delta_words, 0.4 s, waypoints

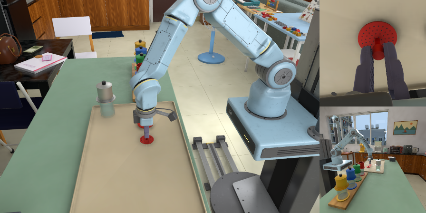R -48 568 709, -1 100 1, -9 -1 100, 13. Base. Camera 1428, 0 54 84, 100 0 0

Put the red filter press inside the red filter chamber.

R up 9 away 3 tipaway 0 close 12
